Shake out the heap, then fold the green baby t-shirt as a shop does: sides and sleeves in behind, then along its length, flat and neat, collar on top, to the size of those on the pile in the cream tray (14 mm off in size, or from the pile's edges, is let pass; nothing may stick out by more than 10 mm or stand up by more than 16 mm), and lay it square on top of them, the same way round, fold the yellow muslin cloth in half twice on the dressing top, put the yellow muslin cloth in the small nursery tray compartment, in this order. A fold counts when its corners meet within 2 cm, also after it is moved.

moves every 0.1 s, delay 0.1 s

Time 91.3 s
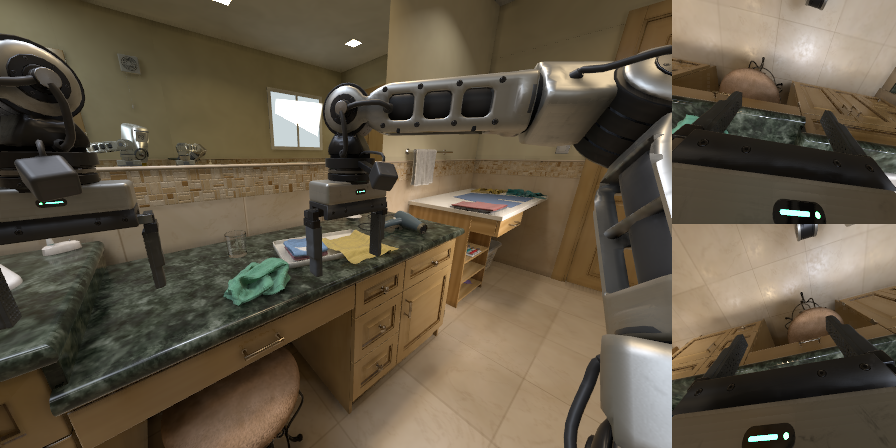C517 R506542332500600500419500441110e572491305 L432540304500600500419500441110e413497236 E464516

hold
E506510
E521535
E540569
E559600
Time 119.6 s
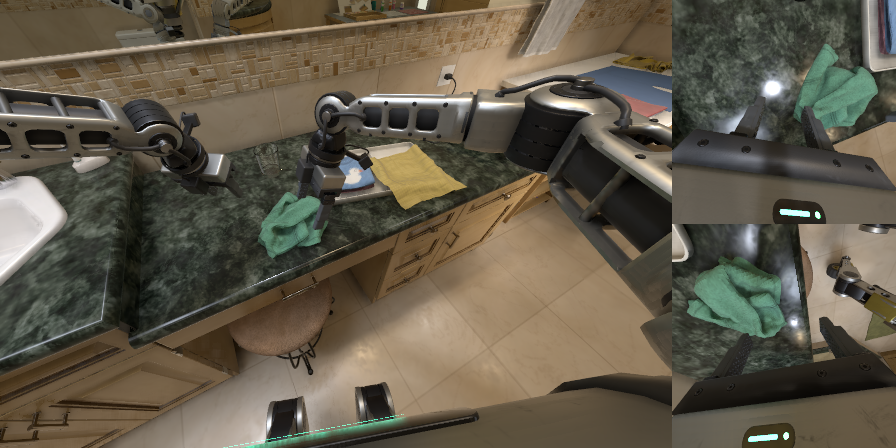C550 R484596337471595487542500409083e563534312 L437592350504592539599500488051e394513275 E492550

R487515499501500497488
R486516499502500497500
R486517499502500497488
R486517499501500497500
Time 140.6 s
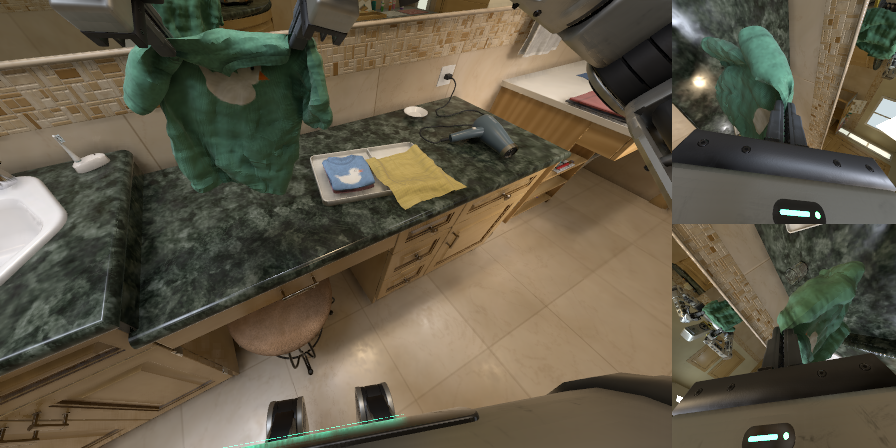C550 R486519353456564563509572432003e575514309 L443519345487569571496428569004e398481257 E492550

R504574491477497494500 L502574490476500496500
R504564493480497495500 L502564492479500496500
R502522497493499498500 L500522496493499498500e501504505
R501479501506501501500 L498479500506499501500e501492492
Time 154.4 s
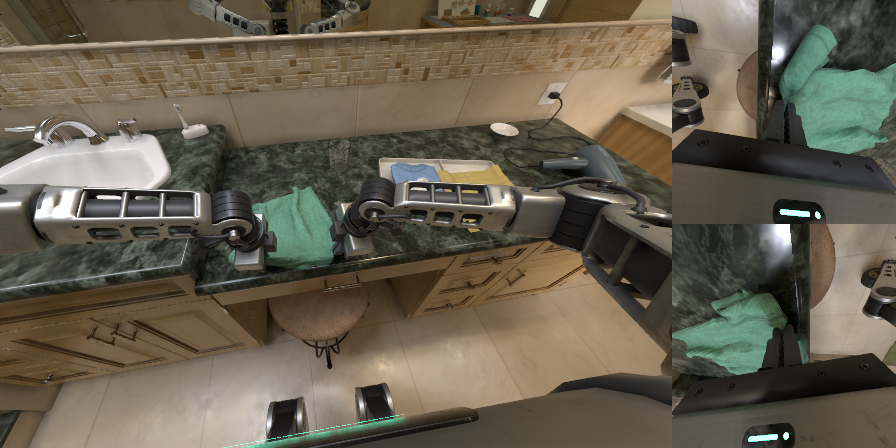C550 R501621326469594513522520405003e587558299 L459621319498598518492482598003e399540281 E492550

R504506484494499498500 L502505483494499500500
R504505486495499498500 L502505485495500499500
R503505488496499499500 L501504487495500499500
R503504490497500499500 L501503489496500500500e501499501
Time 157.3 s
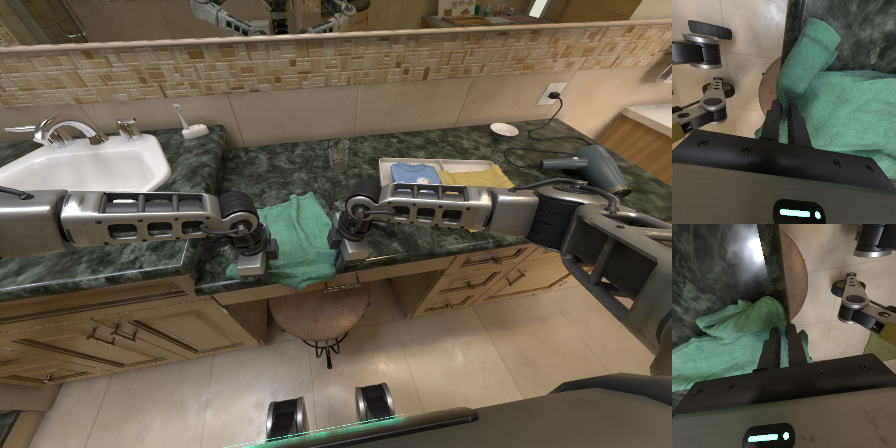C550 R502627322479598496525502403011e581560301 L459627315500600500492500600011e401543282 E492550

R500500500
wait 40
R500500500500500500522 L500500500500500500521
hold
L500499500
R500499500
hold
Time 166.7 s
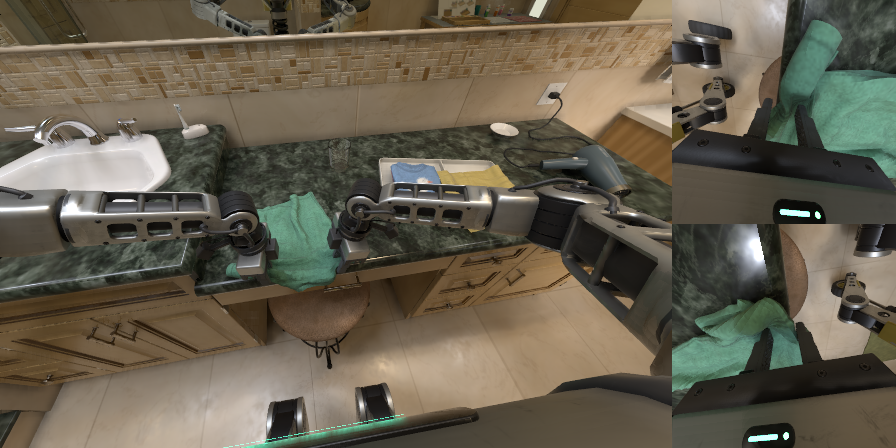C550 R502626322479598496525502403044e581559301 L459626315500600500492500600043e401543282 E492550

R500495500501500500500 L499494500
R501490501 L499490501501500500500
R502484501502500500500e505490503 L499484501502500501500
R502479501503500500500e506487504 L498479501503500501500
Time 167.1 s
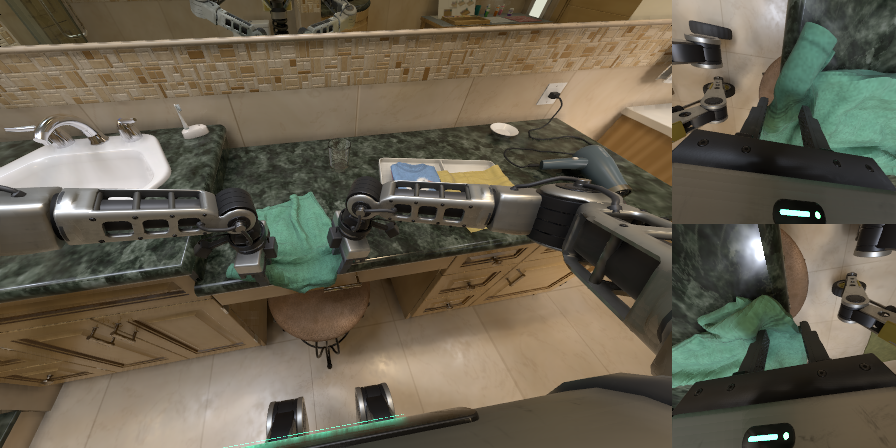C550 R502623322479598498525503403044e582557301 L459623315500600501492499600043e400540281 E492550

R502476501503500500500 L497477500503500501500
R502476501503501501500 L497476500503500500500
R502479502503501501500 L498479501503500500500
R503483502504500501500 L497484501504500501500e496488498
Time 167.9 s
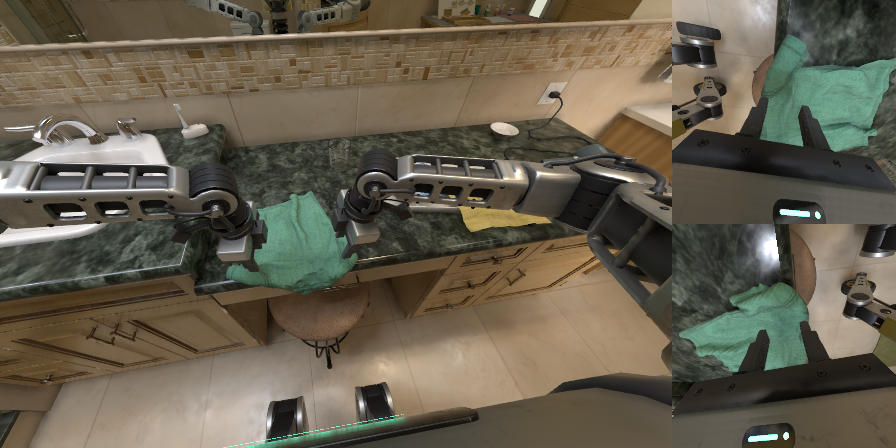C550 R505608324478597508526514404044e587550302 L456608316498599511494488599043e396532279 E492550

R505494508506493498500 L495494506504507501500
R505495509506492498500 L495494508504509502500
R506495510506490498500 L494495509504511503500
R506495512507489497500 L494495510504512503500
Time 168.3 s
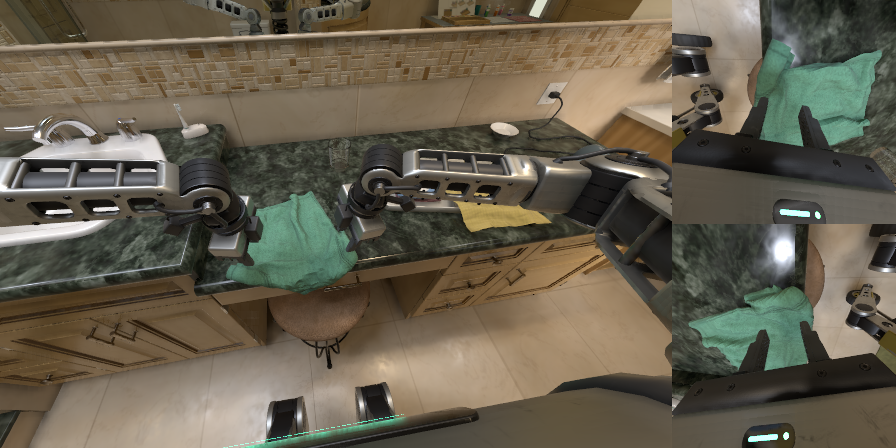C550 R507606327479597514536521409044e588548302 L454606319497598517506483598043e394530278 E492550

R506495512508488497500 L494495511504513503500
R506495513508487496500 L493495512504513503500
R507495514508486495500 L493496513504514504500
R507496515508486495500 L492496513504515505500
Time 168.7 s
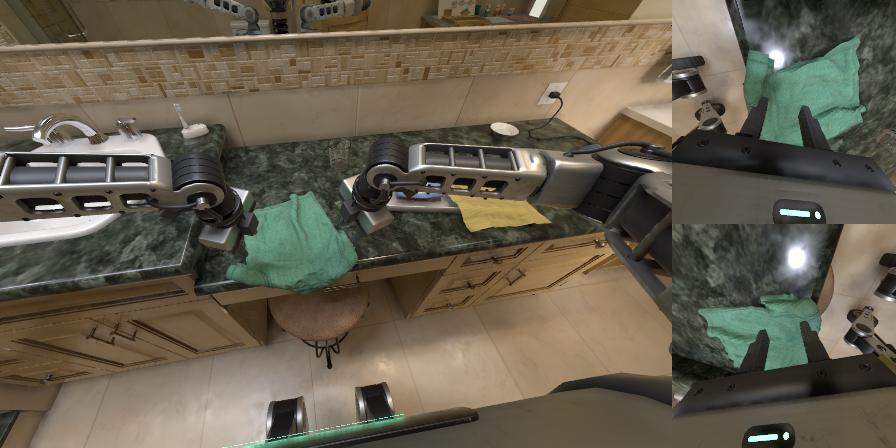C550 R509604333481596521554528421044e589545302 L451603324497597524525478594043e393529277 E492550

R507496516508485494500 L492496514504516505500
R507496516508484494500 L493496515504516505500e499493499
R507496515508484493500 L492496515504517506500e500492500
R508496516508484493500 L493496515504517507500
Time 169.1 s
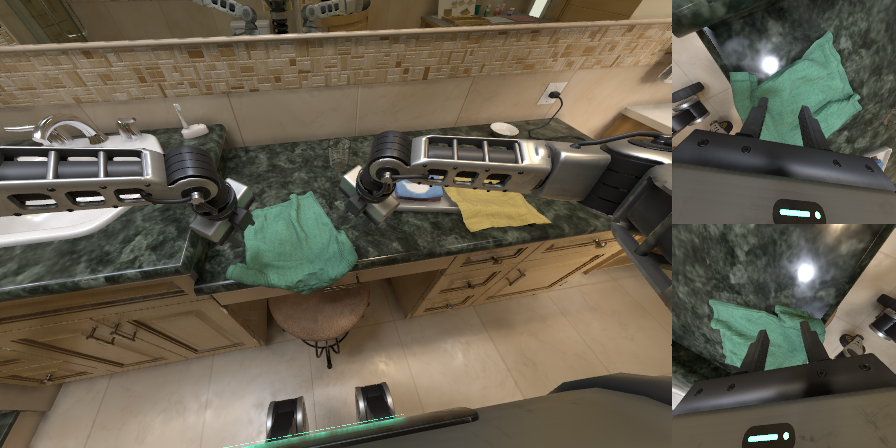C550 R513602339483594528573531439044e590543302 L448602330496595530549475584043e393526276 E492550

R507496516508484492500 L492496515504516507500
R507497516507484492500e500491502 L493496515504516506500
R506497516507484492500e500490502 L492497514504517507500
R507497516507485492500 L493497514503516507500
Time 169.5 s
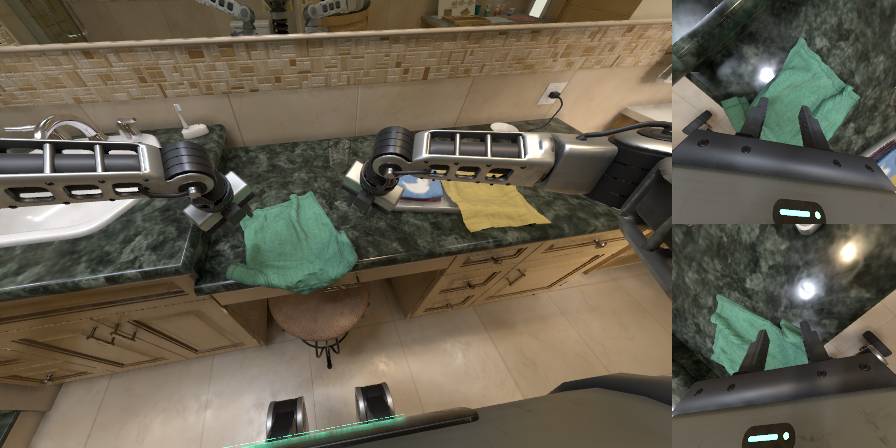C550 R516600346487593535588527462044e590539303 L445600336495593537570477568043e393525276 E492550

R507497515507485492500 L493497514503515507500
R507498514506486492500 L493497514503515507500
R506497514506487492500 L493497513503514507500
R505497514506487492500 L494497513503514507500
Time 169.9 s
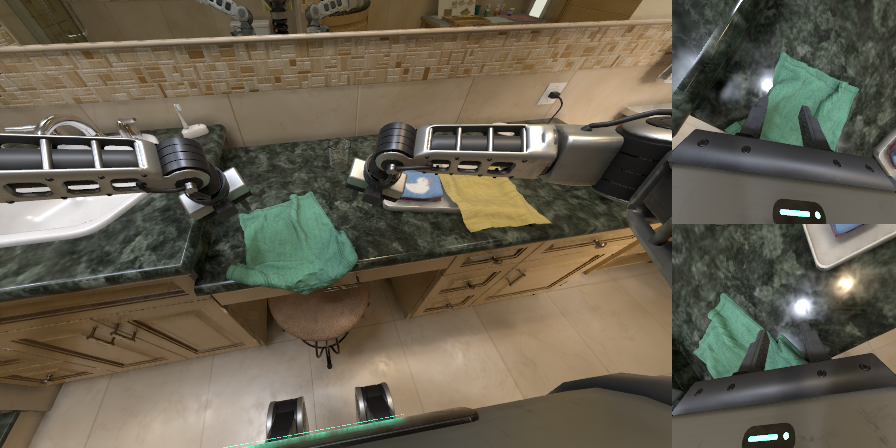C550 R519599353489590542597519484044e590537303 L442599342494590542586483549043e393524276 E492550

R505498513505488492500 L495498512503513507500
R505498512505489492500 L495498511502511506500
R504497510504490493500 L495498509502510506500
R504498509503491494500 L496498508502509505500e502494501
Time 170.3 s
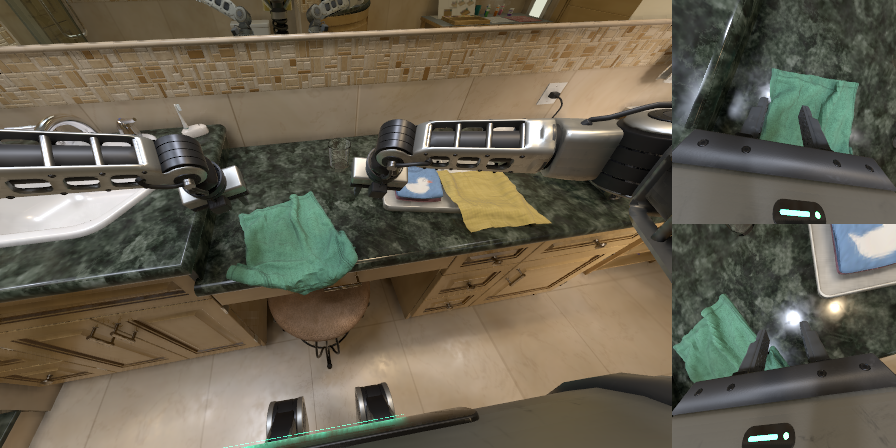C550 R521598358492588547600507503044e590536304 L439598347493588547594490532043e393523276 E492550

R504498508503493495500 L497498507502508504500e502494501
R503498506503494496500 L497498506501506504500e501498501
R502498503 L498498504501503502500
R501500501
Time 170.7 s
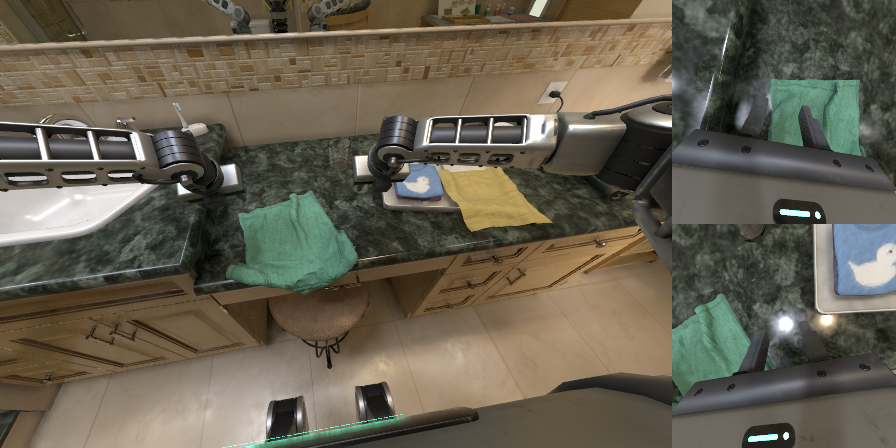C550 R522597361493587550599500513044e590535304 L438597350493587549598496521043e394521277 E492550

hold
hold
L500501499
R500504500e499502500 L500505499e501504500
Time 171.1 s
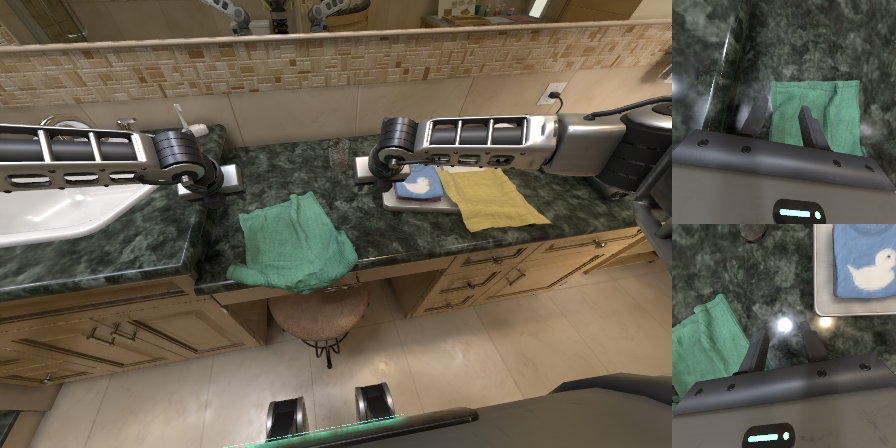C550 R522598361493587550599500513044e590535304 L438597350493587550598495521043e394522277 E492550

R500512500e500510500 L500512500e500511500
R500520500e499518500 L500520501e501518500
R500526500e499523500 L500525500e501523500
R500526500e499524500 L500526500e500525500
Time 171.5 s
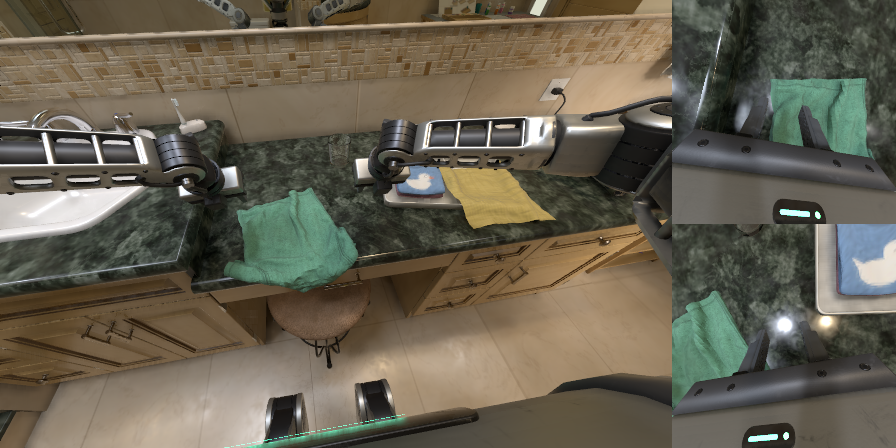C550 R522599361493587550599500513044e590535304 L438599350493587550598495521043e394522277 E492550

R500522500e500522500 L500522500e500522500
R500519500e500520500 L499519500e500520500
R500519500e500520500 L500519500e500519500
R500519500e500520500 L500519500e500520500
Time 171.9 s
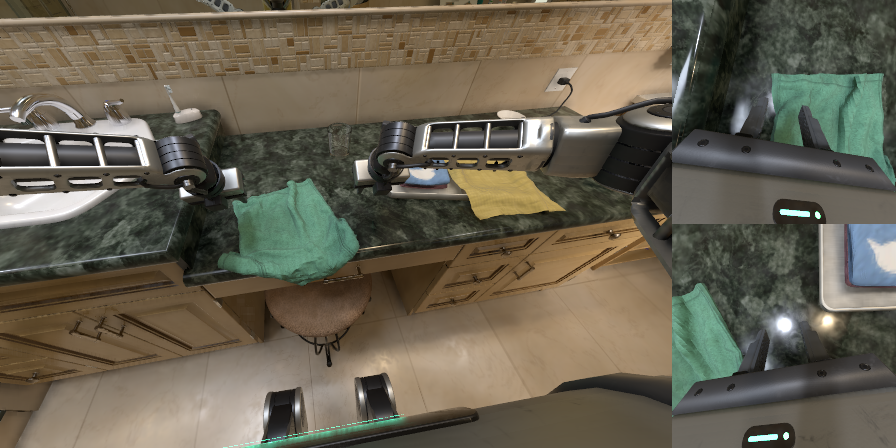C550 R522599361493587550599500513044e590535304 L438599350493587550598495521043e394523277 E492550

R500518500e500519500 L500518500e500519500
R500513500e501515500 L500512500e499515499
Re501507500 L500505500
hold
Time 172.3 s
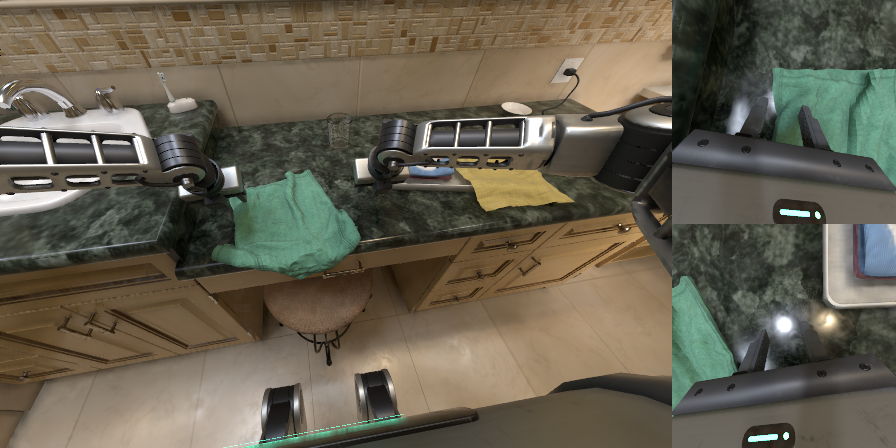C550 R522598361493587550599500513044e590534304 L438597350493587550598495521043e394522277 E492550

R500499500
hold
hold
R493501503500498500500 L499501502500499500500
R486500507501497500500 L499500504500498501500
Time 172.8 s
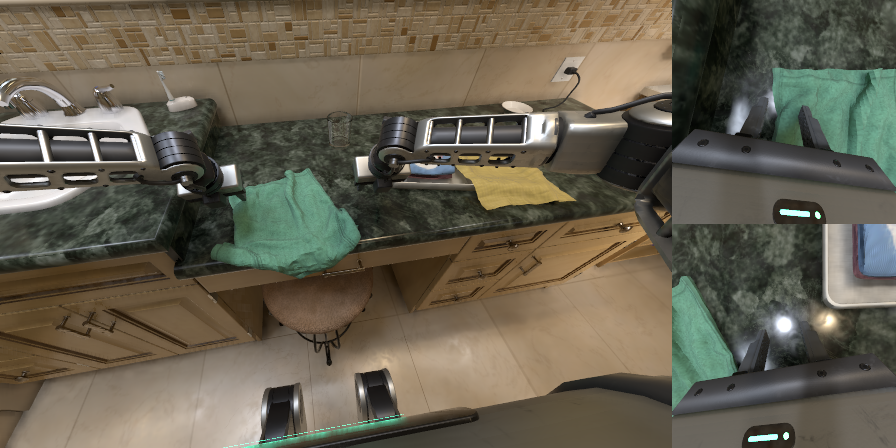C550 R522597362493587550599500513044e589534305 L438597350493587550598495521043e394522277 E492550

R481500510501496500500 L498500505499497501500
R479500512501495501500 L498500506499497501500
R475500513501494501500 L497501506500496500500
R473500514502494501500 L497501507500496501500
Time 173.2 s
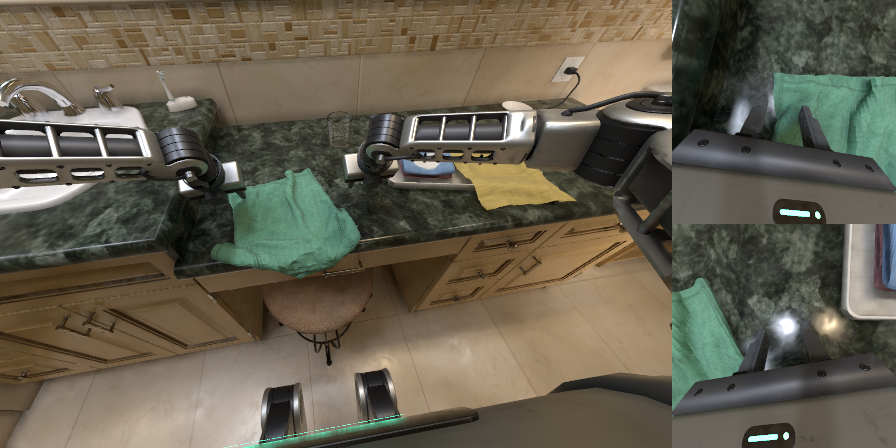C550 R514597366489586550598501520044e582535308 L437597352490587549597497525043e396522279 E492550

R471499515502494500500 L496500508500495501500
R471499516502494500500 L497500508500495501500
R470499516502494501500 L497500508499495501500
R470500516502493501500 L497500508499496501500
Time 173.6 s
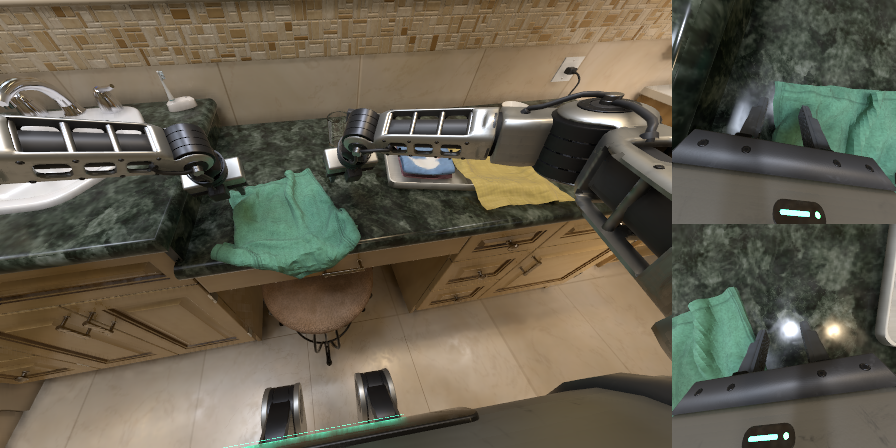C550 R501597373484585551596500529044e571537311 L436598356486587547595498532043e398522281 E492550

R471500516503493501500 L498500508500496501500
R472500515503494501500 L497500508500496501500
R474499513502495501500 L497500508500496501500
R477499512502495500497 L498500506500496500500
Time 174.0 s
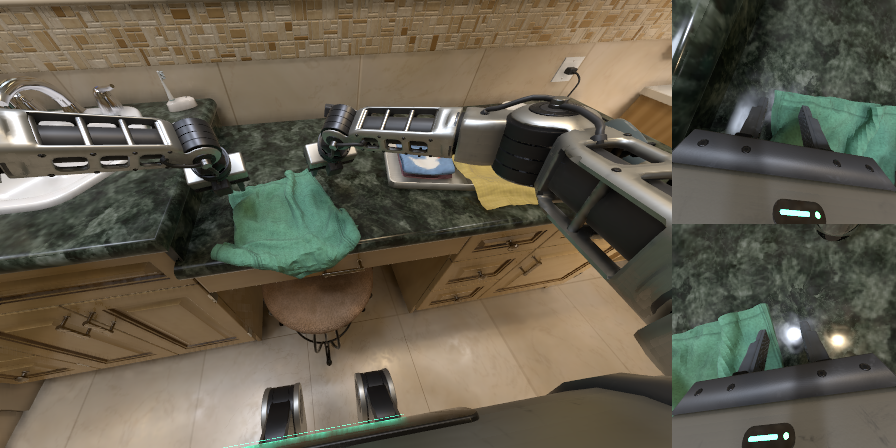C550 R489597379478583552593501538044e559538312 L434597359481587546592500538043e401523283 E492550

R481499511502496500500 L498500505500496500500
R484500509502497501500 L498500504500497501500
R488500506501498501500 L499500503
R493500503501499500500 L499501502
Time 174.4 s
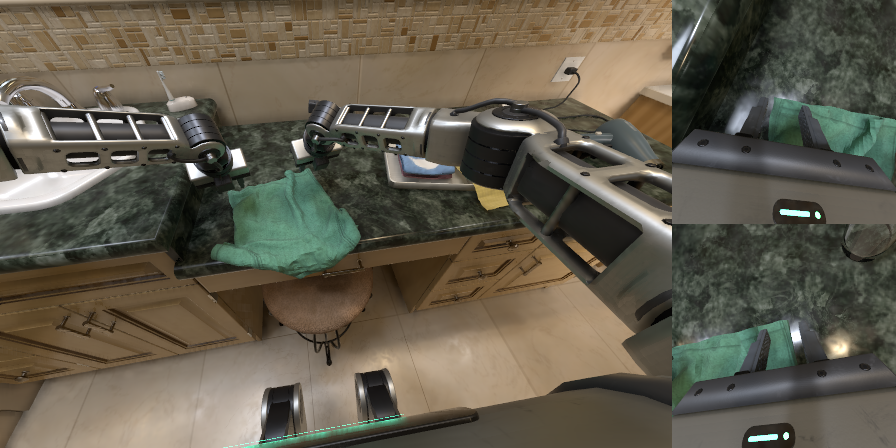C550 R481597384475581553590500543041e551539312 L434597361479587545591500543043e403523285 E492550

R497501502 L499502501500499500500
R499504501 L500503500
R500507500 L500505500
R500508499 L500508500
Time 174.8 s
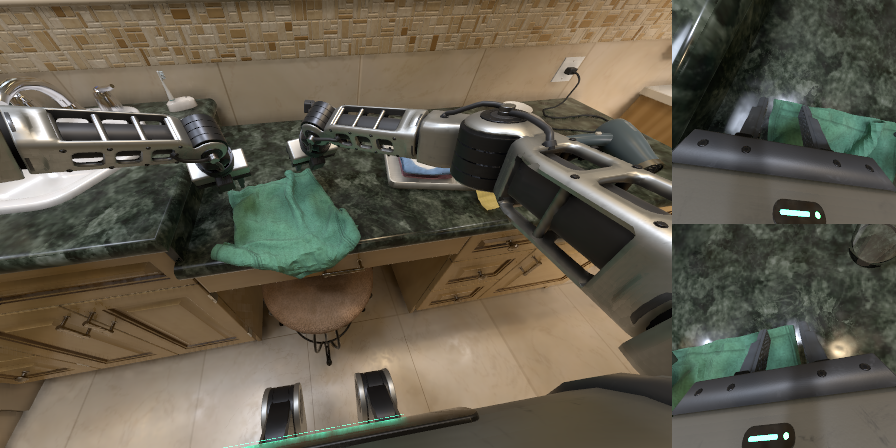C550 R479598384475581553590500543041e549540312 L433598362478587545590501543043e403524285 E492550

R500510500 L500510500
R500511500 L500510500
R500510500500499500500 L500510500
R501509500 L500508500
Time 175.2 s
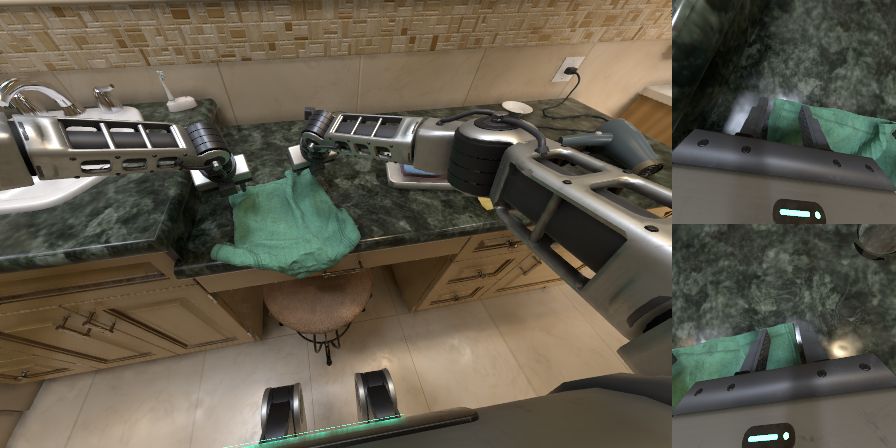C550 R479602384475581553590500543041e549542311 L433602362478587545590501543043e404527285 E492550

R501507500 L500506500
R500505500 L500505500
hold
hold
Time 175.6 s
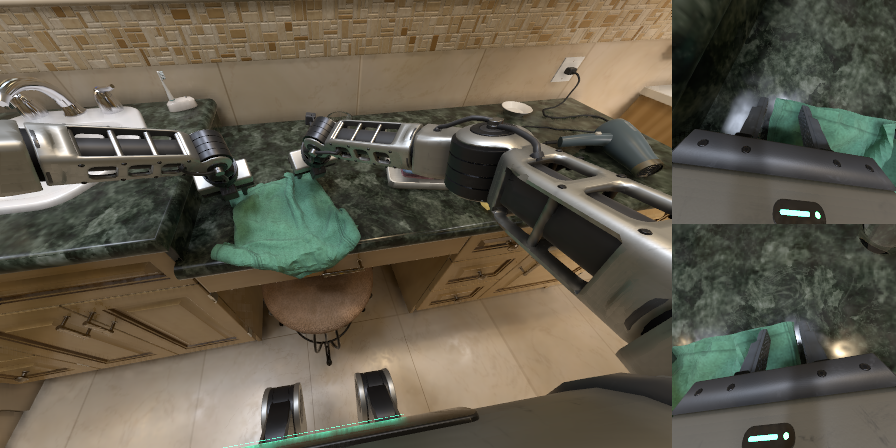C550 R480604384474581553590500544041e548543311 L433604362478587545590500543043e404528286 E492550

hold
R500503500499500500494 L500503500500500500491
hold
hold
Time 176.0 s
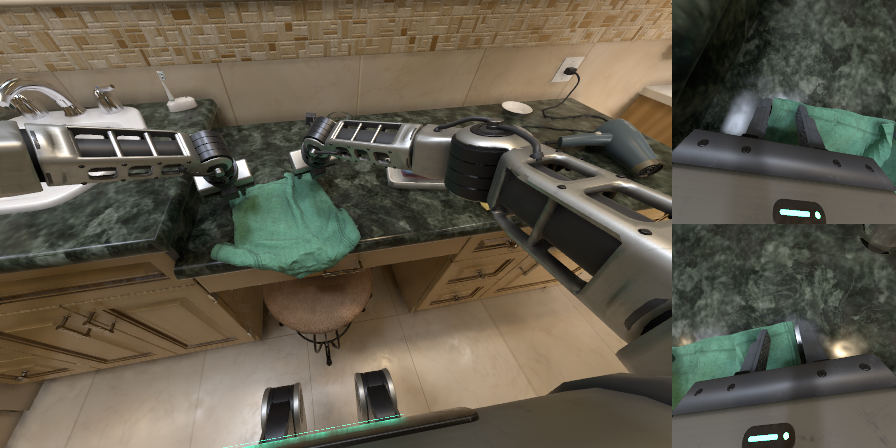C550 R479604384473581553590501544035e549544311 L433604362478586545590500543034e404528286 E492550

hold
R501503500500500499490 L499502500499500500490
R501503500500500499490 L499502500499500500490e501498501
R501503500500501499503 L499502500499500501503e503497500
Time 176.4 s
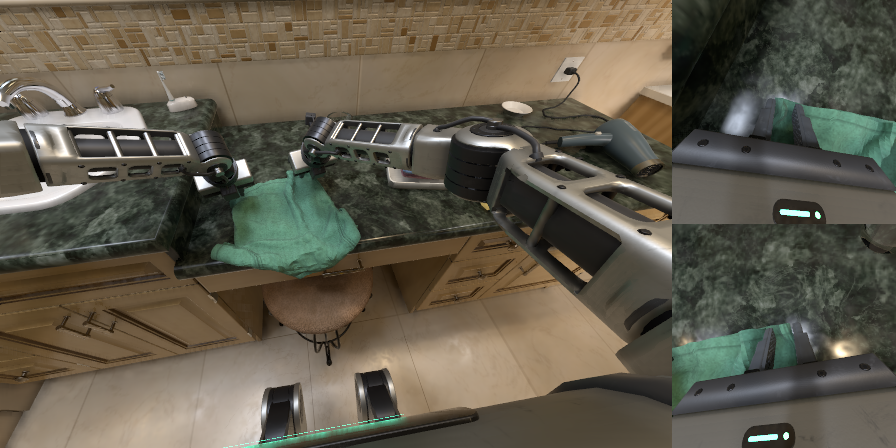C550 R479604384474581553590500544025e549544311 L433605362479587545590500543024e404528286 E492550

hold
hold
hold
R501503500499500499490 L500503499500500500490
R501503500499500499490 L500503499500500500490
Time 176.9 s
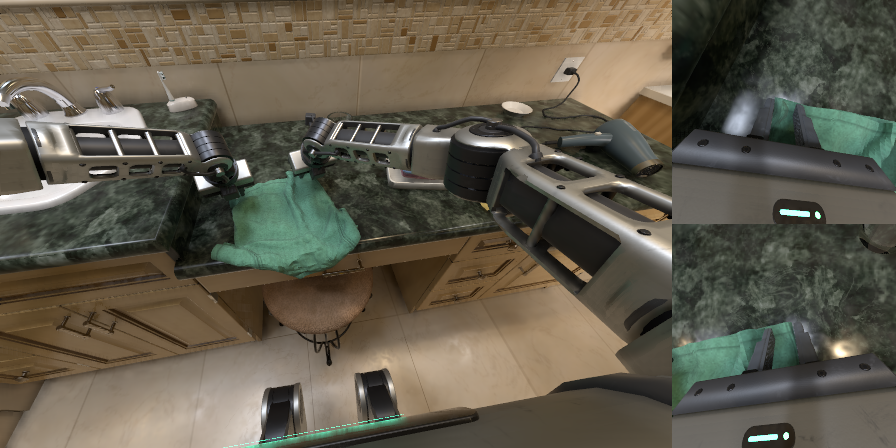C550 R479604384474581553590500544028e548544311 L433604362478586545590500543028e405527286 E492550

hold
R501503500500500500503 L499503499499500500503
R501503500500500500494 L499503499499500500495
R501503500500500499490
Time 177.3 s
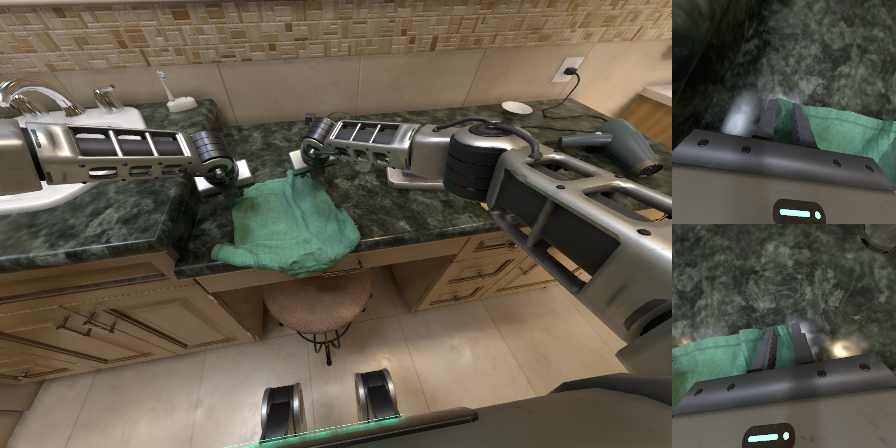C550 R479604384474581553590500544020e548544311 L434605362478586545590500543016e404527286 E492550

hold
hold
R502504501499500500496 L499502500499500500494
hold
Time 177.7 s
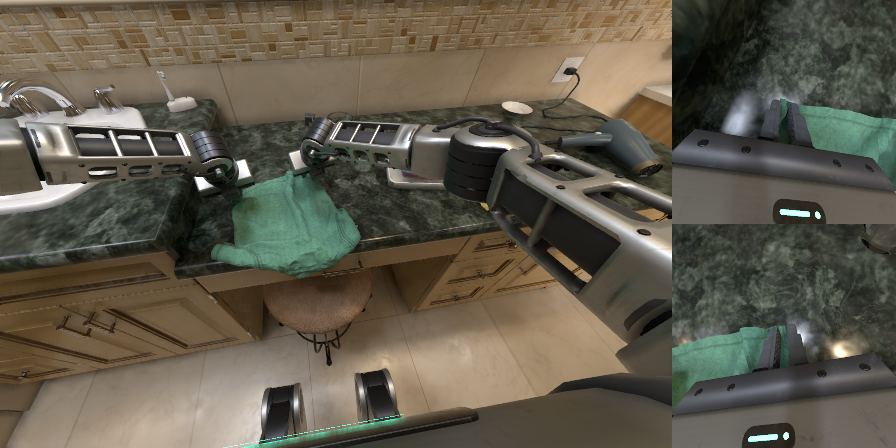C550 R479604384474581553590500544006e548544311 L434605362479586545590500543005e404527286 E492550

R502503501499501499503 L499503500499500501504
hold
R501503500500500499495 L499502499500500500495
hold
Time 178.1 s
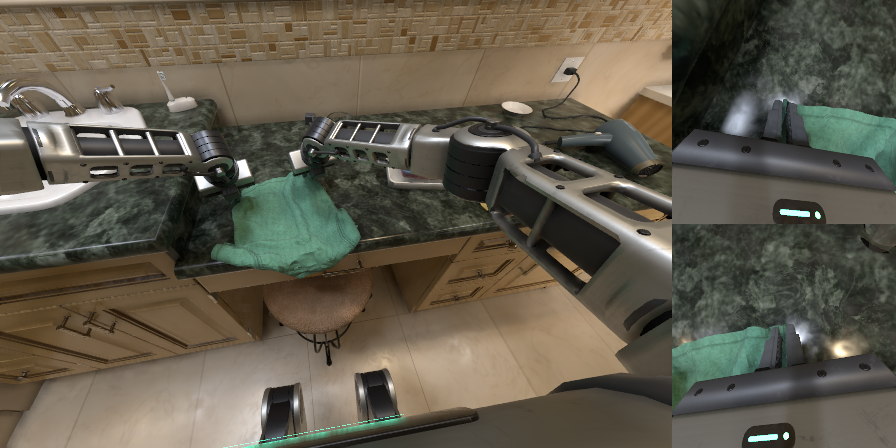C550 R479604384474581553590500544006e548544311 L434605362478587545590500543008e405527286 E492550

hold
hold
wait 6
R503498499500501500500 L500497499501501501500
R504492497 L500491498503501502500
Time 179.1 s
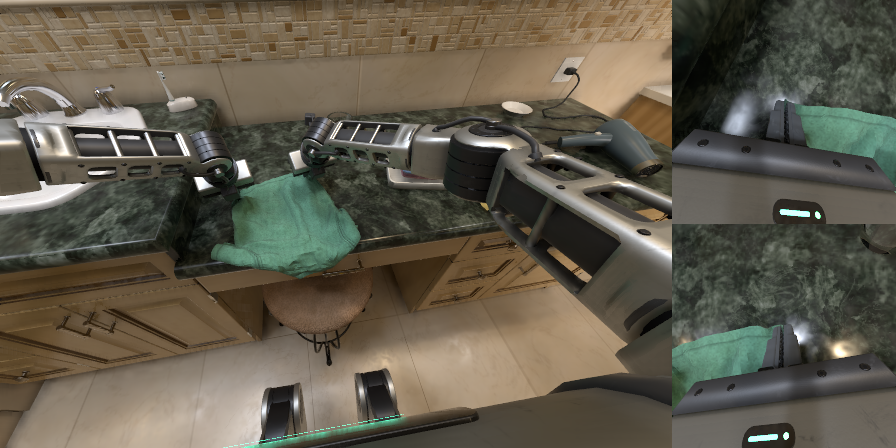C550 R479604384474581553590500544003e549543311 L434604362478586546590500543003e404527286 E492550

R504485496502502501500 L500484498504501502500
R504480495 L501480498505501502500
R505479495502502501500 L502478498506502503500
R505477494502502501500e514486502 L502477497506502503500
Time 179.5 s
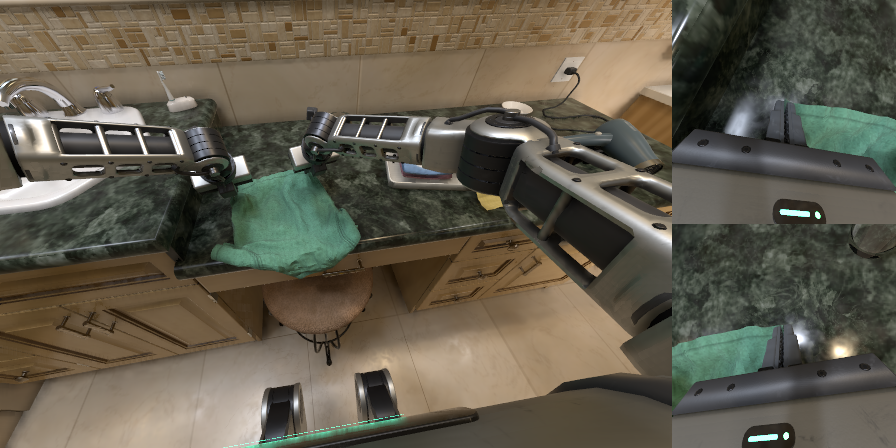C550 R481598382475579555591500542003e555539312 L434598361477582552591500541003e402523284 E492550

R505477493503502501500e514485502 L502477496506502503500
R506476493503502501500e515484501 L503476496506502503500
R507476491503502501500e514487501 L504476495505502503500
R508474490503503501500 L504474494505502502500
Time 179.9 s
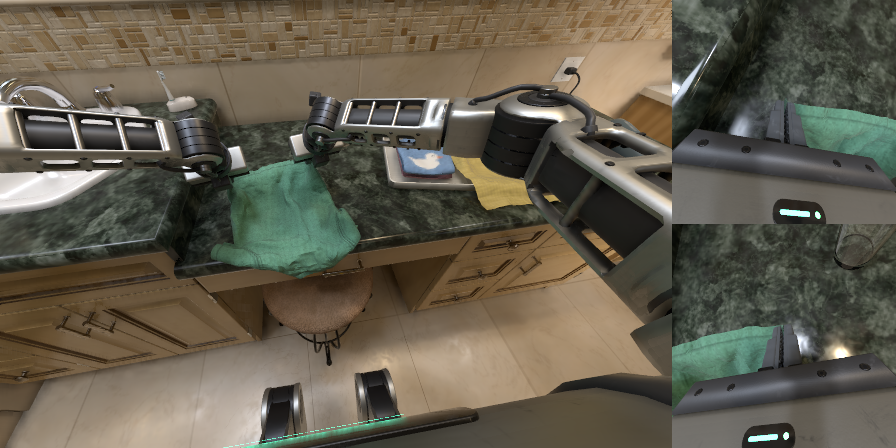C550 R484587379475576560592500539003e561533313 L435587359475576560592500538003e399518281 E492550

R509473488503503501500 L506473492504502502500e495484493
R510471487504503501500 L508471490504503502500e495483492
R511469485505503502500 L509469489504503502500e496484492
R511469484505503502500 L509469488505503502500e496486492
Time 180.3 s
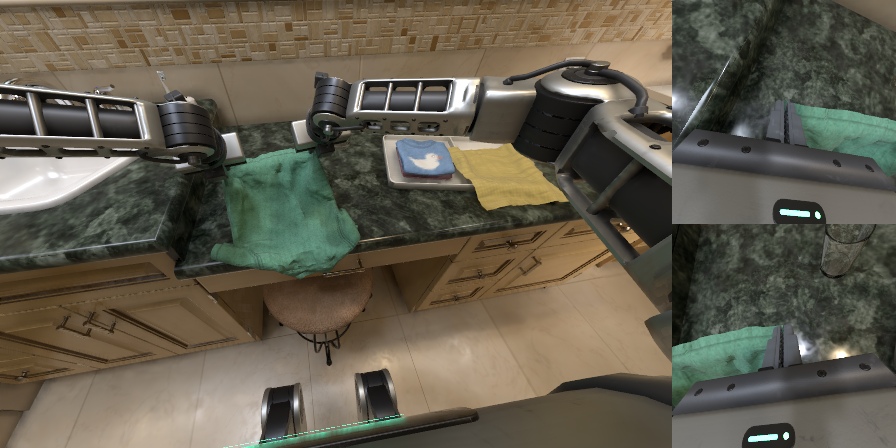C550 R487575373476572565594499535003e569527312 L438575355476571566594500534003e397511278 E492550

R512468483504503501500 L510468488505503501500e497485492
R512467483504503501500 L510468488504503501500
R512467483505503502500 L510467487504502502500
R512468483505503502500 L510467487504503502500
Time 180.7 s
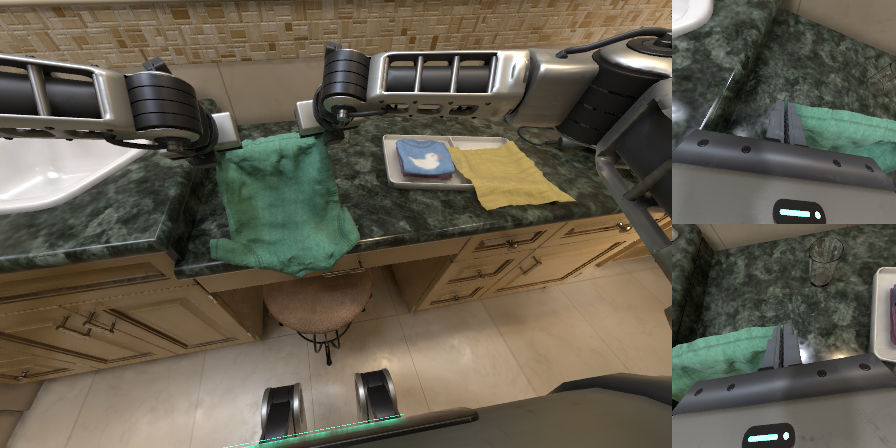C550 R492561366477567571595500531003e576521310 L442561350477566571595500531003e396505274 E492550

R512468483504503501500 L510467488504503501500
R510468484504503501500 L508469489503503501500e500484491
R510468485504503501500 L508468489503502502500e500483491
R510467485504503501500 L508467489504502501500e500484490
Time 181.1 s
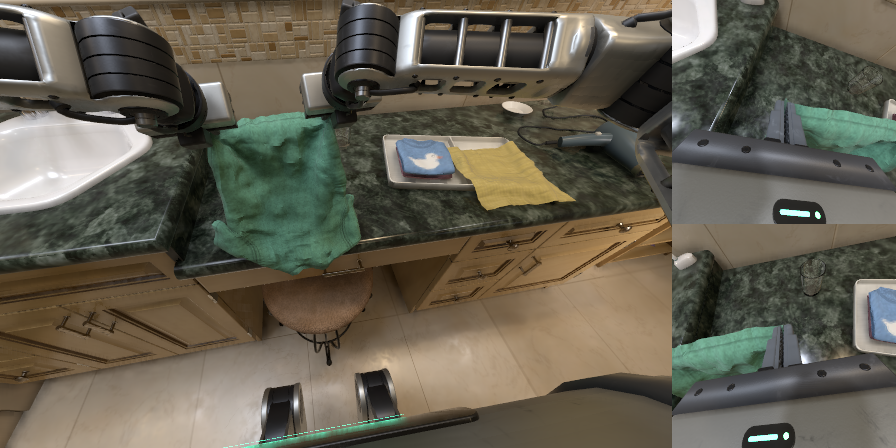C550 R497547359478561576596500527003e581515307 L446547345479562576596500527003e395499270 E492550

R510465484503503501500 L508465489504503501500
R509464484503502501500e506479492 L508464489503503501500
R509464484503503500500 L508464489503503501500
R510464484504503500500 L508464489504503501500
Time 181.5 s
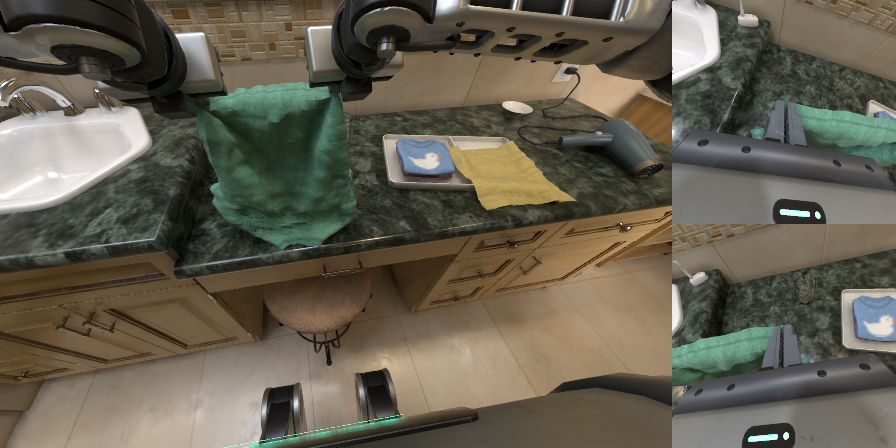C550 R501532352480557580597500524003e584507304 L450532340481557580597500523003e395492266 E492550

R509465485504503500500 L507465490504502501500
R509466486503503501500 L507467490503502501500
R508469487502503501500 L507469491502502501500e502487490
R507472489502502500500 L506472492502502500500e502488490
